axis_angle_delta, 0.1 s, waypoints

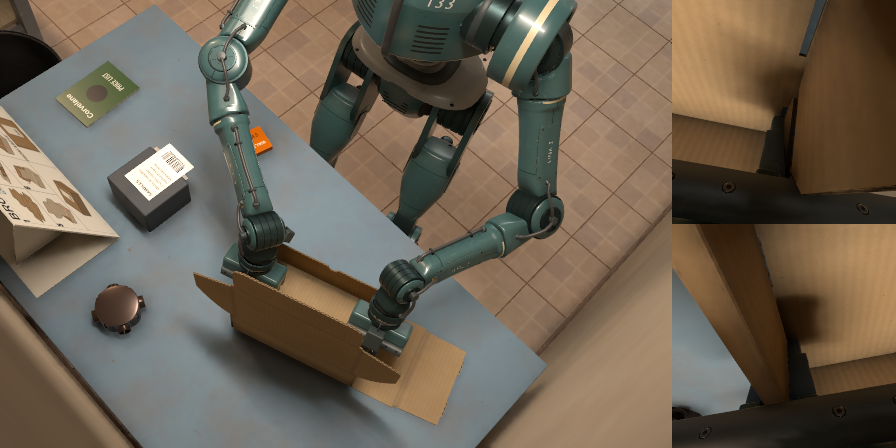R 582 7 23, 29 4 -96, -14 99 -1, 10. L 558 256 20, 52 6 -85, -13 99 0, 2. Base. Camera 965 318 1359, -42 -18 -89, -55 83 9

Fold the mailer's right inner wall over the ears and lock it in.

right position: 0.2 -0.1 -1.7; rotation: -0.96 -0.15 -0.25 0.3; gripper: 0.7
left position: 0.1 0.0 -1.5; rotation: -0.64 -0.75 0.18 0.9; gripper: 0.0
base: 0.0 0.0 0.0
